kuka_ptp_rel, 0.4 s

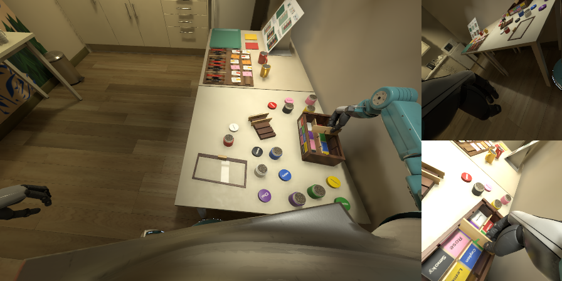R joints 17 54 6 73 49 -73 4, 434 -594 104, -24 9 -97, 90 -35 -25, 0, tips 15 40 124, 24 54 125, 6 54 125. L joints -46 54 46 110 96 -63 -56, 285 480 141, 0 0 -100, -76 64 0, 12, tips 15 -33 124, 24 -60 125, 6 -61 125. Torso joints 328. Base. Head -9 57. Camera 130 -11 620, 53 -8 -84, -16 -99 0

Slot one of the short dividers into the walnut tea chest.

R: PTP_REL {A1 -1.83, A2 -0.24, A3 -0.25, A4 2.62, A5 -3.05, A6 0.97, A7 2.91}
